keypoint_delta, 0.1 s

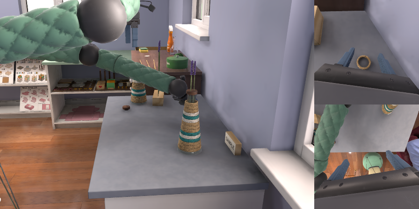R -104 161 1229, 0 100 0, 31 0 -95, 110. L 174 511 1508, 35 57 74, 90 0 -43, 70. Base. Camera 574, 0 33 94, 100 0 0

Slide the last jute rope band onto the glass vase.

R500500500 L500512500 B500500500
